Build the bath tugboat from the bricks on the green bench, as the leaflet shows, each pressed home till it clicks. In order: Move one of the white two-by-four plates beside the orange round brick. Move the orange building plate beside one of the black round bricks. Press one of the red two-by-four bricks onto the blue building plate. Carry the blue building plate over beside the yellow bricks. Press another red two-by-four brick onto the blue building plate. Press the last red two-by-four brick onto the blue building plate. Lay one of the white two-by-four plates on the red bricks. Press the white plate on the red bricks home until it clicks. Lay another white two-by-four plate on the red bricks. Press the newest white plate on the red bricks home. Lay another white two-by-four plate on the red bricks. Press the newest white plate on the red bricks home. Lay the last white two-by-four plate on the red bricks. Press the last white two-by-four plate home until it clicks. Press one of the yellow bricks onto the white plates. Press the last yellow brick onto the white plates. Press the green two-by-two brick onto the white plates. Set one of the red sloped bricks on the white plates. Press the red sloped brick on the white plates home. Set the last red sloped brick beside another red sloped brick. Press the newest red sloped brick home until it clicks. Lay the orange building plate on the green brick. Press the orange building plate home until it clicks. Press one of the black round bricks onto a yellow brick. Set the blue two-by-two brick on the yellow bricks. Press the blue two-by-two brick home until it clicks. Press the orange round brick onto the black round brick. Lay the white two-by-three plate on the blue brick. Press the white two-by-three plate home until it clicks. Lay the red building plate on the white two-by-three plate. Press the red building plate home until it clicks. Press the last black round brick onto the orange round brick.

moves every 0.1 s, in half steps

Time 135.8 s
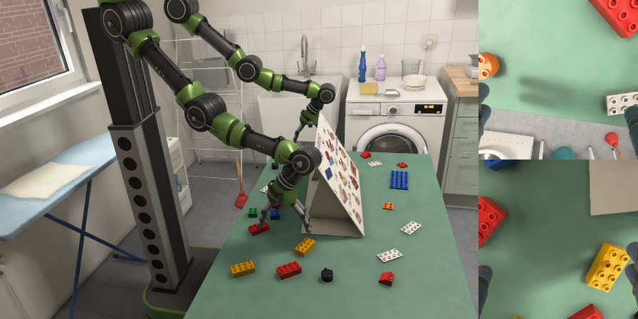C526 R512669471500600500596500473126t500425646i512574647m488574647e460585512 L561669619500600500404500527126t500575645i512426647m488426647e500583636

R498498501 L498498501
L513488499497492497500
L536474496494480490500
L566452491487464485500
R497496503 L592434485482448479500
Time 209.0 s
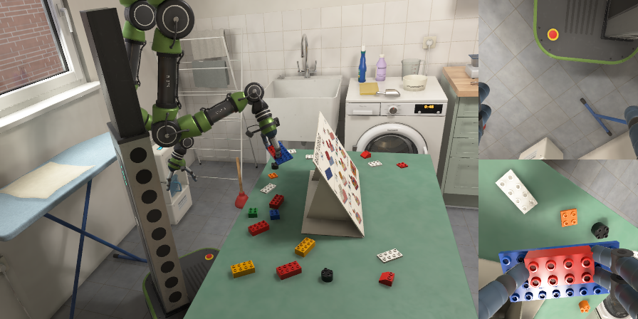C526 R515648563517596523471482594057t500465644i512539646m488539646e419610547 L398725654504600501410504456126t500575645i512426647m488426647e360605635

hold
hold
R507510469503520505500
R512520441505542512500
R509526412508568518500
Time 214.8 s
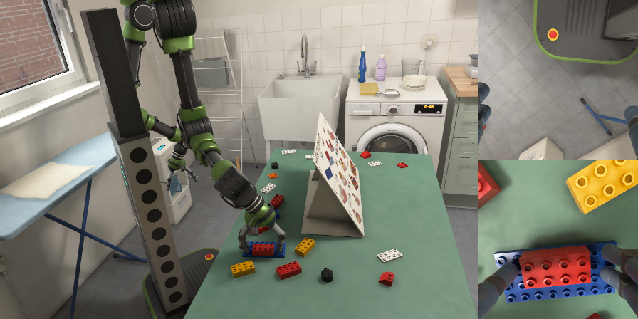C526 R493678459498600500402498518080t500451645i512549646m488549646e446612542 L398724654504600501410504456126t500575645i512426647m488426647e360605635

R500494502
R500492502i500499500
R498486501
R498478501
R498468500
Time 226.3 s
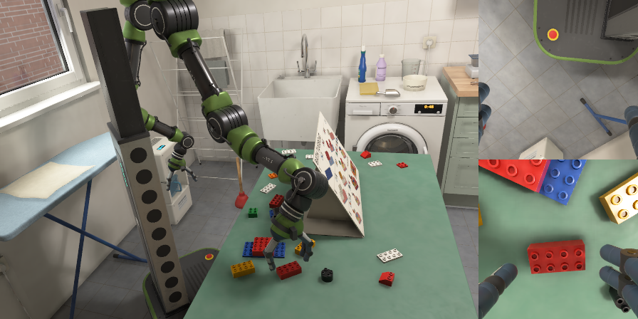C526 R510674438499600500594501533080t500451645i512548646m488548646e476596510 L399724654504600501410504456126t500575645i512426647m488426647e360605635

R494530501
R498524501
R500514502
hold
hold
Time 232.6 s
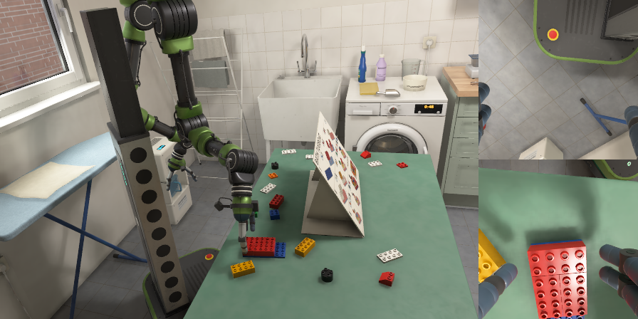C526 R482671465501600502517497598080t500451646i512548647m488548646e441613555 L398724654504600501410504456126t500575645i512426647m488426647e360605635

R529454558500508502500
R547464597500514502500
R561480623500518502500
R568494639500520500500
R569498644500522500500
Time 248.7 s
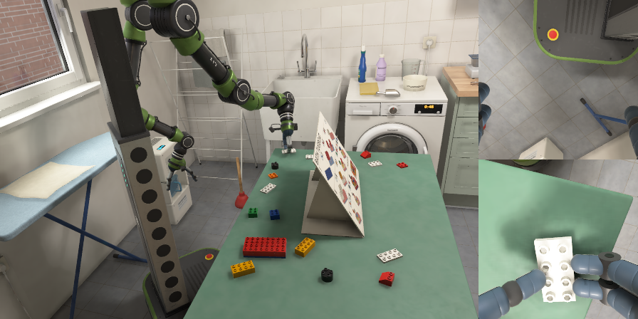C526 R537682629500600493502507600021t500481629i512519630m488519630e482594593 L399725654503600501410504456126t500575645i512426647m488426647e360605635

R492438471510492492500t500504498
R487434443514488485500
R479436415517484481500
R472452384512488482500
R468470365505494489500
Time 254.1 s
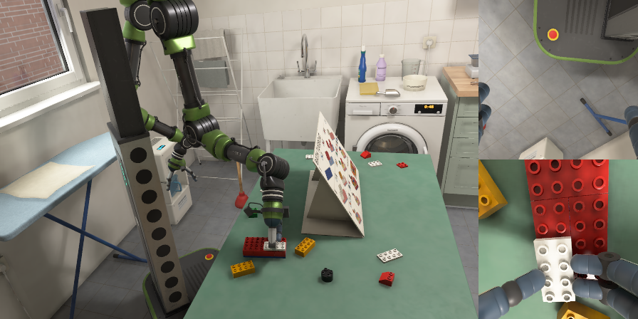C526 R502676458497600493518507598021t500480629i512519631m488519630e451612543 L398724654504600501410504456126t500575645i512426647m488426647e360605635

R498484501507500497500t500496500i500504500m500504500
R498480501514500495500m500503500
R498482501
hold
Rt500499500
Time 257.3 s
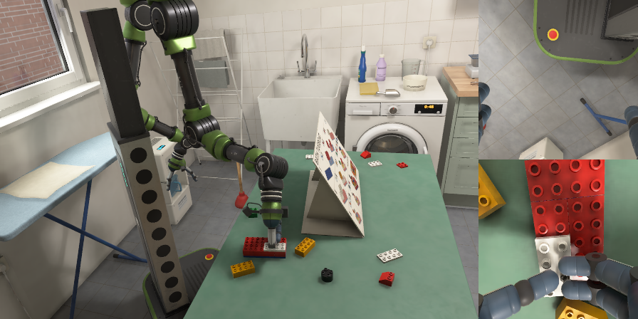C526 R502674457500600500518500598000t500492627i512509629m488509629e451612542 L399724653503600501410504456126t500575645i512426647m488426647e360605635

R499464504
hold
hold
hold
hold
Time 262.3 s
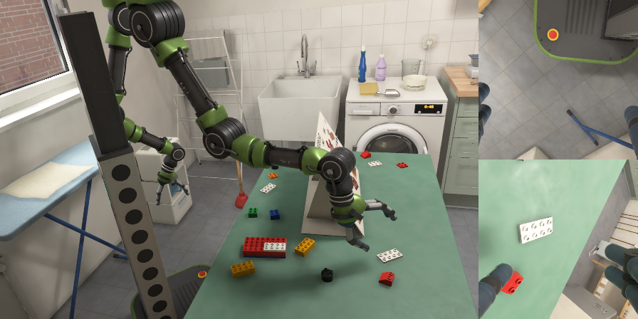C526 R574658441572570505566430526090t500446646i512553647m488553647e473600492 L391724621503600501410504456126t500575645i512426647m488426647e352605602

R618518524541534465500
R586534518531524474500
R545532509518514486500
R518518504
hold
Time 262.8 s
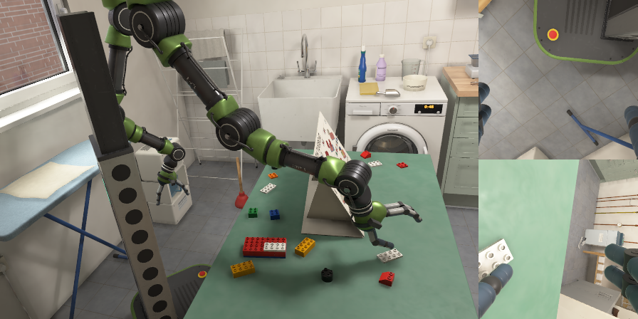C526 R589663444581558506558418504090t500446646i512553647m488553647e484592487 L391724621503600501410504456126t500575645i512426647m488426647e352605602

hold
hold
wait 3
R498496500
hold
hold
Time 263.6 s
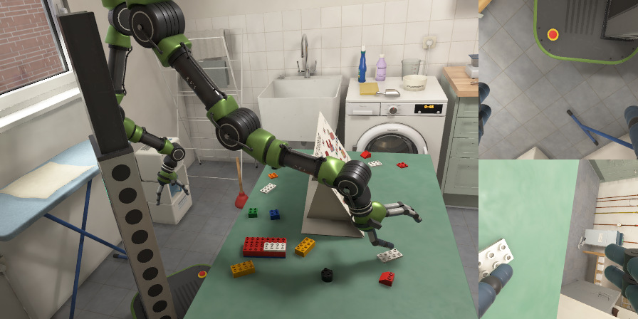C526 R589663443581558506558418504090t500446646i512553647m488553647e484592487 L391724621503600501410504456126t500575645i512426647m488426647e352605602

R498514501499500498500
R497532503
R497538503
R497528503
hold
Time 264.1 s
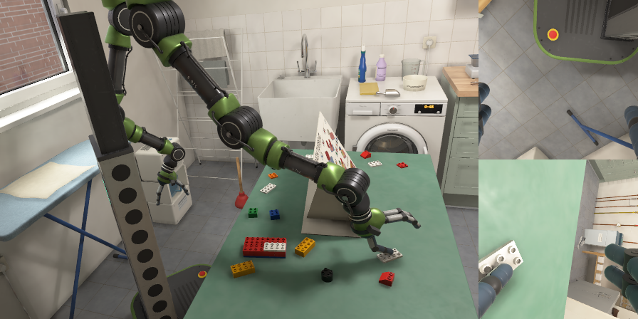C526 R589668444582557506557418504090t500446646i512553647m488553647e486591486 L391724621503600501410504456126t500575645i512426647m488426647e352605602

R494506501
R486502497
R478500491
R463500483
R453498474
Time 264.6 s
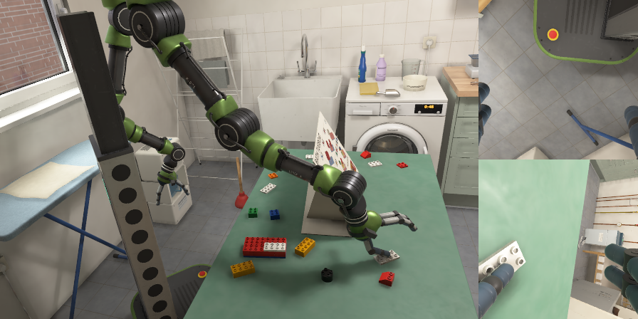C526 R585669442582557505557418504088t500447646i512553647m488553647e484592486 L391724621503600501410504456126t500575645i512426647m488426647e352605602

R443498470t500498500
R438498467
R435498464t500497499
R435500464
R435500464
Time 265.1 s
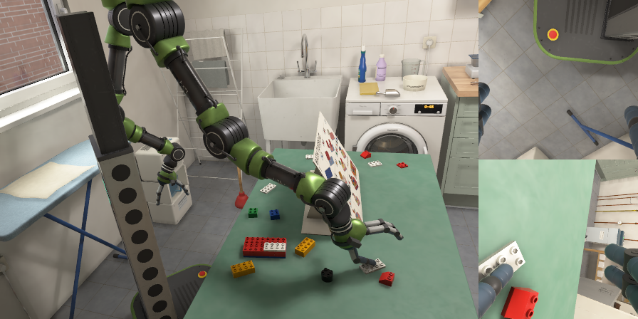C526 R572669434582557506557418504089t500447645i512553647m488553647e475597486 L391724621503600501410504456126t500575645i512426647m488426647e352605602

R435500464
R436500466t500497500
R441500470
R452500476
R463498481
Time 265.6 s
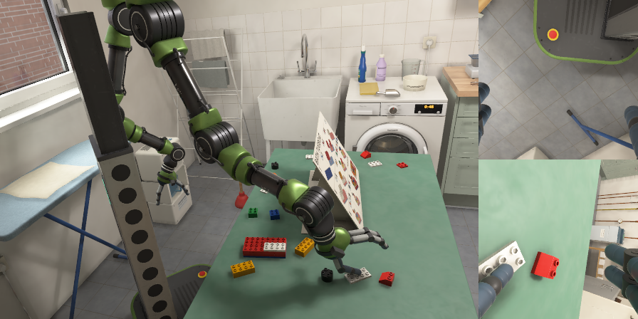C526 R561669428582557506557418504089t500447645i512553647m488553647e468600486 L391724621504600501410504456126t500575645i512426647m488426647e352605602

R478494491t500496500
R489486495
R496470499
R498456501
R498460501t500501500
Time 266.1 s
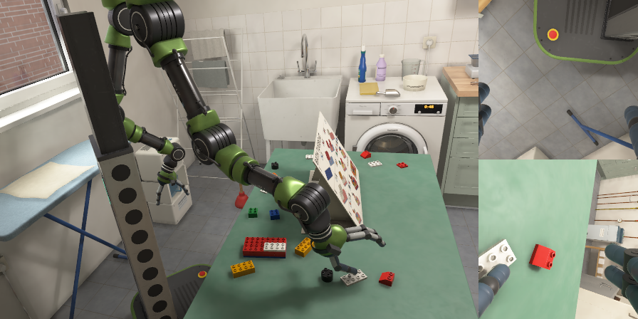C526 R559664426582557506557418504093t500443645i512553647m488553647e466601487 L391724621503600501410504456126t500575645i512426647m488426647e352605602

Rt500502500
Rt500503500
Rt500502500
hold
hold
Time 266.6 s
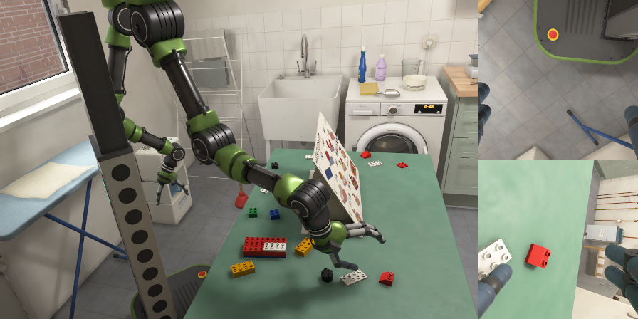C526 R559663426582557506557418504090t500446645i512553647m488553647e465602487 L391724621503600501410504456126t500575645i512426647m488426647e352605602

R498490501486488507500t500509500i500492500m500492500
R495482503467476517500t500512496i500489497m500488496
R491480502448460527500t500512494i500489495m500488495
R489486502436450534500t500513486i500487487m500487487
R489492502433440540500t500512487i500488486m500488487
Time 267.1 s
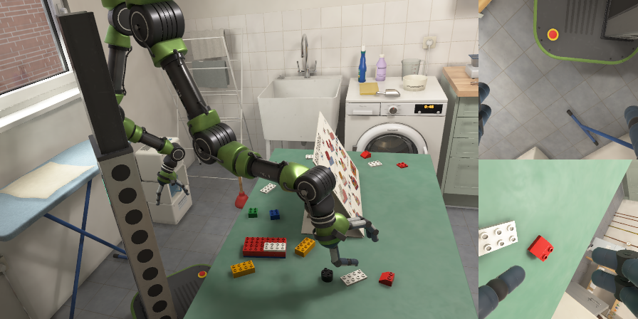C526 R557660427571571505563434541056t500463636i512536638m488536638e466602490 L391724621503600501410504456126t500575645i512426647m488426647e352605602

R489496502434434544500t500507495i500495496m500496496
R489496502438428545500t500505498i500497499m500497499
R489496502442426544500t500501498i500498497m500499497
R489494504449422543500t500502497m500497496
R489496504454420545500i500498497m500498497
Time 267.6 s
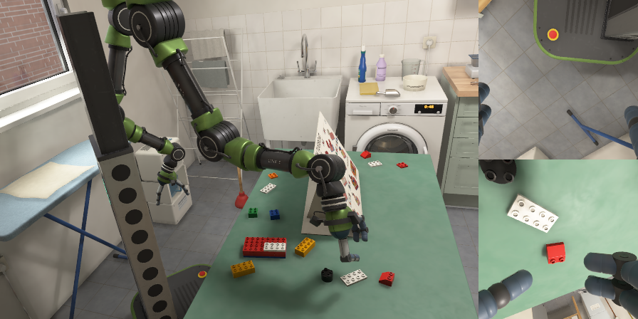C526 R555660427543590501540480590044t500469630i512530631m488530631e469603494 L391724621503600501410504456126t500575645i512426647m488426647e352605602

R489498504460416546500t500505498i500496498m500496498
R489504502464414547500t500501500i500499500m500499500
R489524502470414548500
R489550502477416546500m500501500
R491580502485432538500t500499500
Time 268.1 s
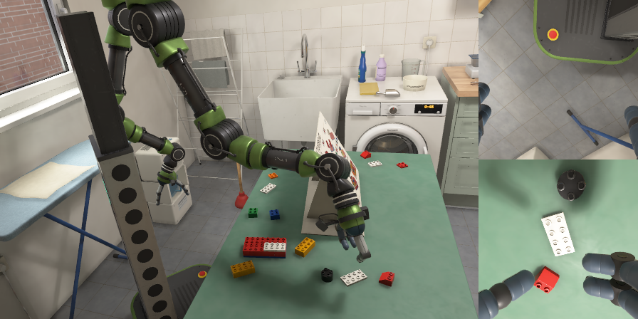C526 R552666427510599495480507598041t500471630i512529631m488529631e471602495 L391724621503600501410504456126t500575645i512426647m488426647e352605602

R492592500492454525500
R494570501495476513500
R495536503
hold
R497498503500500498500
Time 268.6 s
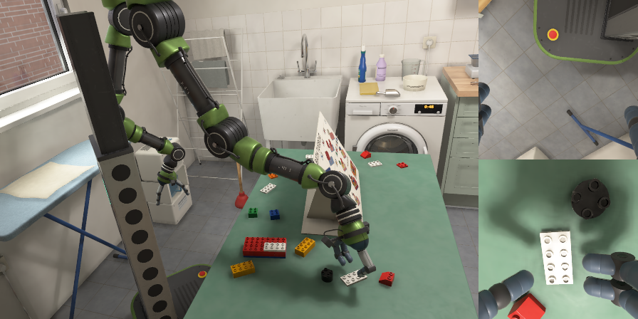C526 R551677427502600493465507593041t500470629i512529631m488529630e474600493 L391724621503600501410504456126t500575645i512426647m488426647e352605602

hold
hold
hold
R499518498500502500500
R500536498
R499542498
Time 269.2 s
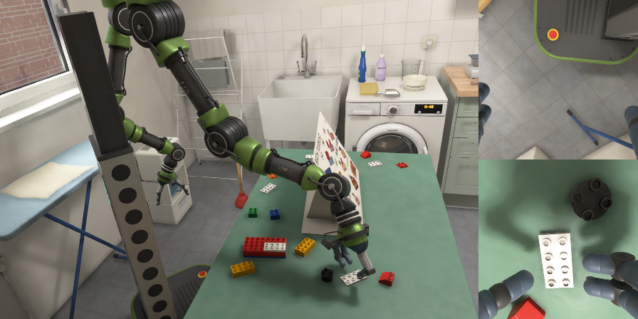C526 R551680426503600494466507594041t500470629i512529631m488529630e475599493 L391724621503600501410504456126t500575645i512426647m488426647e352605602

R500532500
R498516500
hold
hold
hold
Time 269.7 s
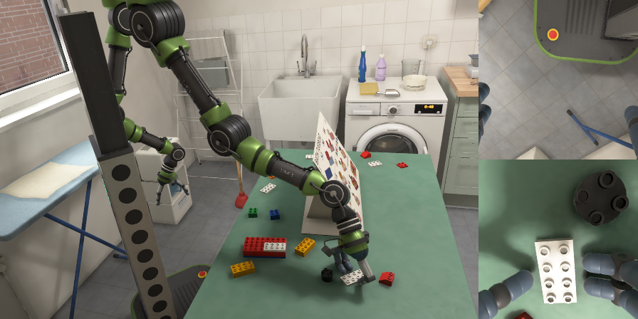C526 R551684426503600494466507594041t500470629i512529631m488529630e477598491 L391724621503600501410504456126t500575645i512426647m488426647e352605602

hold
Rt500504500i500496500m500496500
Rt500512500i500488500m500488500
Rt500512500i500488500
Rt500511500i500489500m500489500
Rt500501499i500499499m500500499
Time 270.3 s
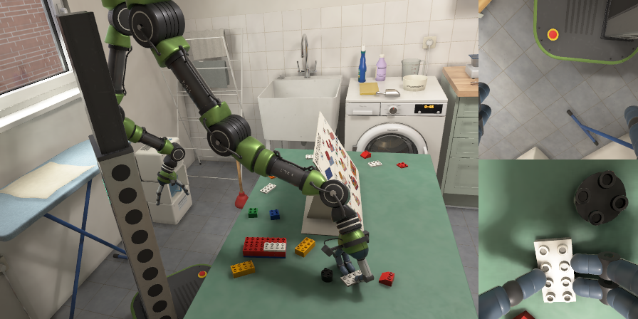C526 R552684426503600494466507594021t500481630i512519632m488519631e477598491 L391724621503600501410504456126t500575645i512426647m488426647e352605602

Rt500501498i500500498m500500499
R498500501i500500498
R498494501t500505498i500496499m500496499
R498484501
R487458503500502500500
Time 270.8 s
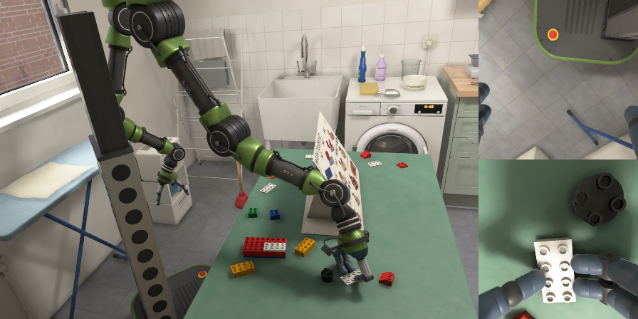C526 R551683426503600494466507594021t500481629i512519631m488519630e477598492 L391724621503600501410504456126t500575645i512426647m488426647e352605602

R472434506500506500500
R437424516500514500500
R403430526500522500500
R377452543500530500500
R367474557502534500500
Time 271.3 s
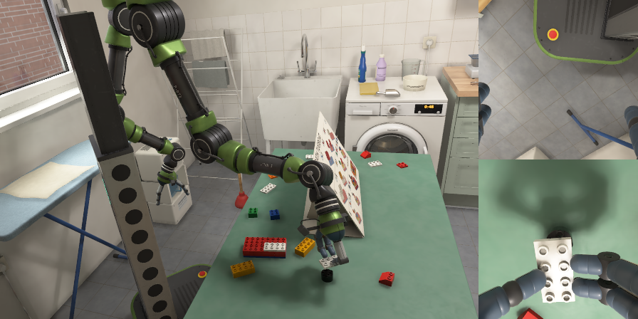C526 R535670431502600493479507597020t500481629i512519631m488519631e462607500 L391724621503600501410504456126t500575645i512426647m488426647e352605602

R369490576502536500500
R376498588501536502500
R389500603501536502500
R403500615501536502500
R420502623500534500500
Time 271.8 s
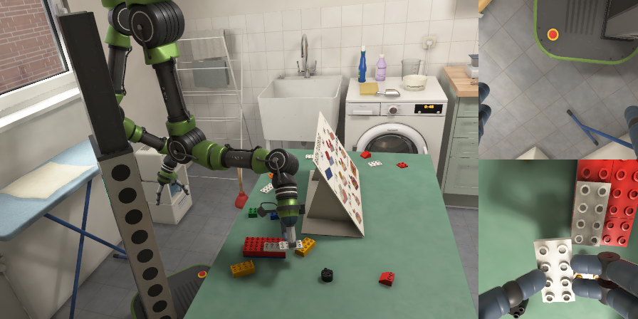C526 R511669451500600494504506600020t500481629i512519631m488519631e441613516 L391724621503600501410504456126t500575645i512426647m488426647e352605602

R434506622500532500500
R452524598500524502500
R472540565501516502500
R486538532
R495522511502504500500
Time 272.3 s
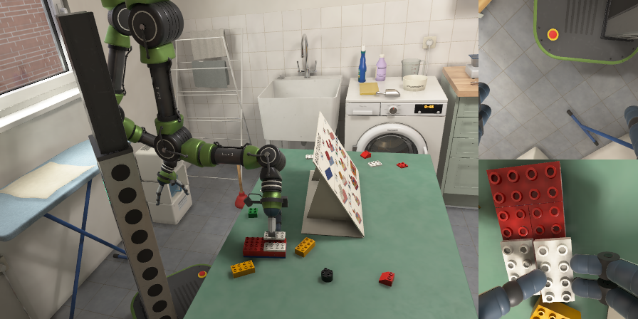C526 R503675467499600494518506598020t500481629i512518631m488518631e429613523 L391725621504600501410504456126t500575645i512426647m488426647e352605602

hold
hold
hold
R501502496502498500500
R502504490
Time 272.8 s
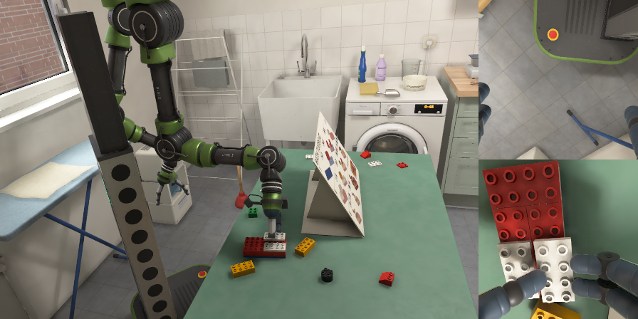C526 R503675467499600495518506598019t500482629i512518631m488518631e429613523 L391725621504600501410504456126t500575645i512426647m488426647e352605602

R503504488502498500500
R502504492
R500504498
R498506500
R498506501
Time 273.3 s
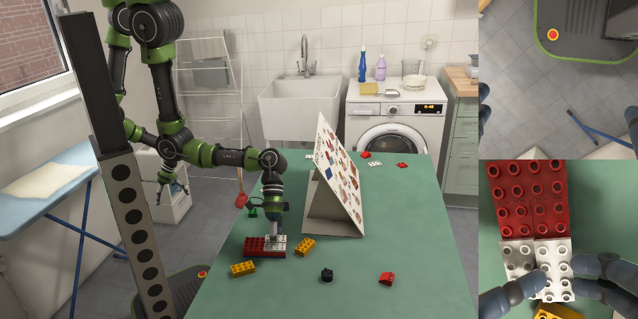C526 R504676465499600495517505598019t500482629i512518631m488518631e430613522 L391724621504600501410504456126t500575645i512426647m488426647e352605602

R498506501
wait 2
Rt500503499i500497499m500498499
R500500502t500501500i500499500m500499500
R500496502t500499500i500501500m500501500
R500492500t500498500i500502500m500503500
R498484500506500499500t500496500i500504500m500504500
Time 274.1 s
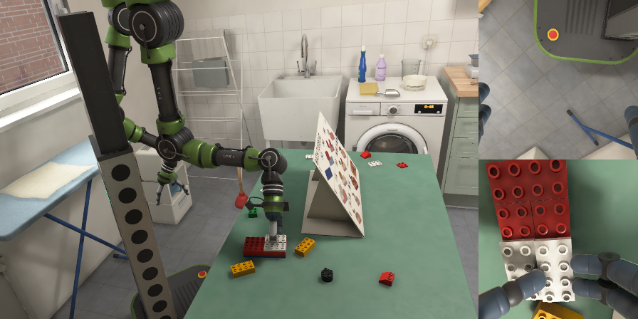C526 R504676466499600495517505598021t500481629i512519631m488519630e430613522 L391725621504600501410504456126t500575645i512426647m488426647e352605602

R498480500509500496500t500496500i500504500m500504500
R498484500509500496500
R500490500t500498500
hold
hold
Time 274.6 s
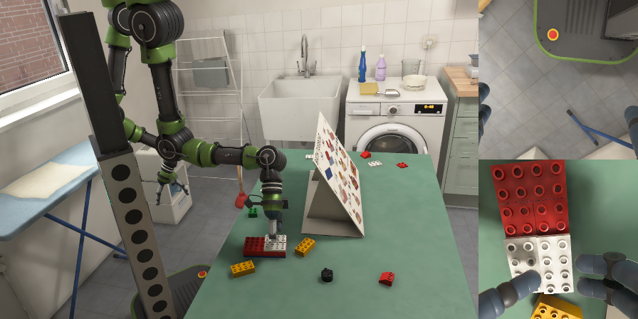C526 R504674466501600500518500598029t500476629i512523631m488523631e430613522 L391724621504600501410504456126t500575645i512426647m488426647e352605602

hold
hold
hold
R498500501
R498502501
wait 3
Rt500504500i500496500m500496500
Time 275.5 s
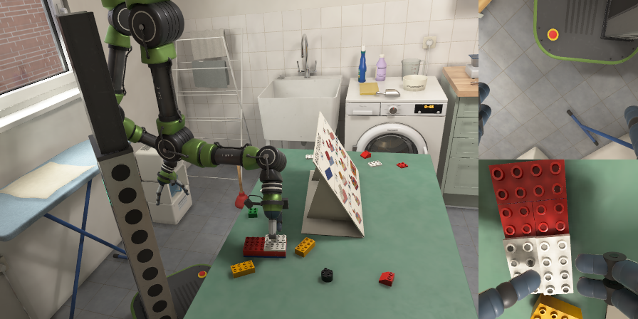C526 R504674466501600500518500598029t500476629i512523631m488523631e430613522 L391724621504600501410504456126t500575645i512426647m488426647e352605602

Rt500511500i500488500m500488500
Rt500503500i500499500m500499500
Rt500507497i500494498m500495498
Rt500505501i500495500m500495500
Rt500506497i500494498m500494498
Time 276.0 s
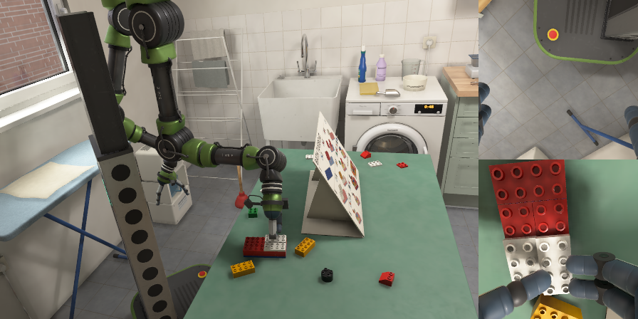C526 R504674466501600500518500598010t500486629i512514630m488514630e430613522 L391724621504600501410504456126t500575645i512426647m488426647e352605602

Rt500500502i500498501m500498501
Rt500502499i500498499m500498499
Rt500507497i500495498m500495498
Rt500501500i500499500m500499500
R500500500t500504498i500496499m500496499
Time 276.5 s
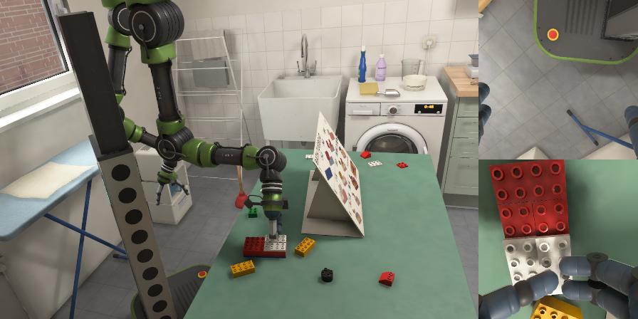C526 R504674466501600500518500598002t500491627i512510629m488510629e430613522 L391724621504600501410504456126t500575645i512426647m488426647e352605602

R500508500t500497503i500501502m500501502
R500516500
R498524500
R498528501t500498501
R498538501t500497502
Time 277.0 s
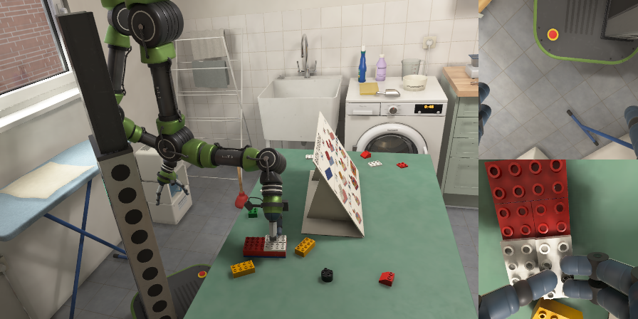C526 R504676466501600499518501598003t500491627i512510630m488511630e430613522 L391725621504600501410504456126t500575645i512426647m488426647e352605602

R498546501501500502500i500501501
R498542501t500496504
R498536500t500494505i500503504m500502504
R499526498t500496504i500503504m500503504
R497512497t500498502i500502503m500502503
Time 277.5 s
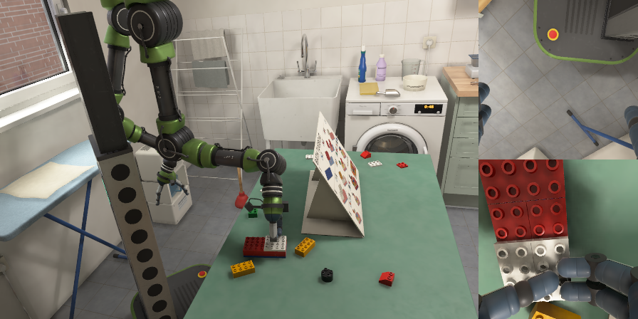C526 R504677466501600499517501598000t500492626i512508626m488508627e431613522 L391725621504600501410504456126t500575645i512426647m488426647e352605602

R497500497t500500501i500501502m500500502
R497486497
R499466498i500500502
R498450500m500500501
R498456501t500496503i500502502m500502502
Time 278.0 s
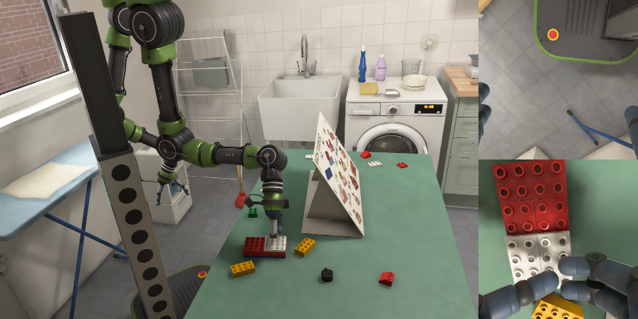C526 R504672465500600500518500598000t500492627i512509629m488509629e430613522 L391724621503600501410504456126t500575645i512426647m488426647e352605602

hold
R498492501
Ri500501501m500501501
hold
hold
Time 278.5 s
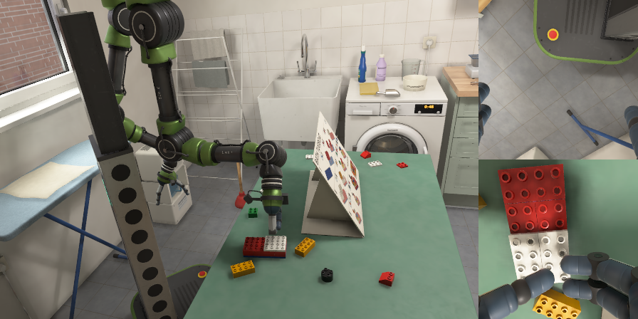C526 R504670466500600500518500598005t500488629i512511630m488510631e430613522 L391724621504600501410504456126t500575645i512426647m488426647e352605602

R501482523500492500500t500492500i500509500m500509500
R501466549500484498500t500483500i500517500m500517500
R501468593499470498500t500483500i500517500m500517500
R502480624499460498500t500489500
R500494646499452498500
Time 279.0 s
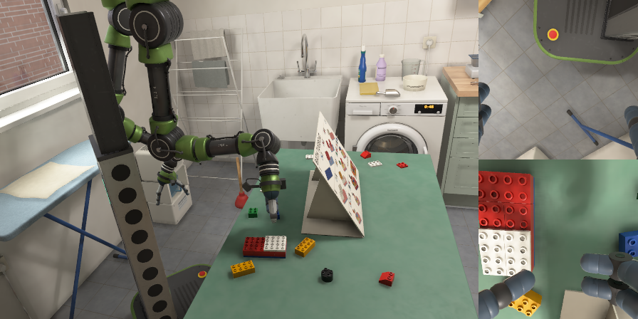C526 R504665481501600499500501600040t500471630i512528631m488528631e423612524 L391724621504600501410504456126t500575645i512426647m488426647e352605602

R501498652499448498500
R500500654499448498500
R502502655499448498500
R502502655499448498500
R502502655498448500500
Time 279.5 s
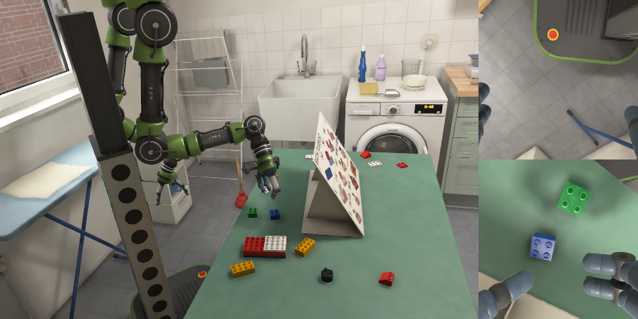C526 R505665513503600496463505593041t500470630i512529631m488529631e412610516 L391724621504600501410504456126t500575645i512426647m488426647e352605602

R502500657498448500500
R502502657498448500500
R503516653498448500500
R503534643500452500500
R503558610500464500500
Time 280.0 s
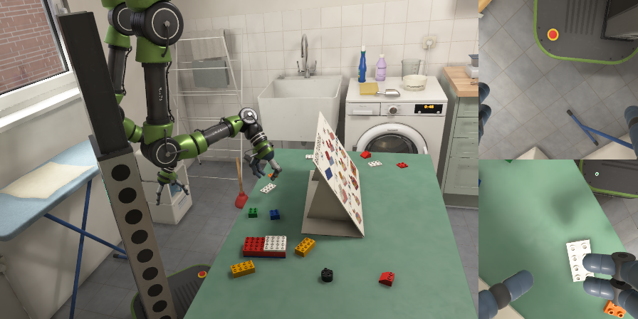C526 R505668545505600495432508573041t500470630i512529631m488529631e420611509 L391724621504600501410504456126t500575645i512426647m488426647e352605602

R501570572502476500500
R500558535
hold
hold
hold
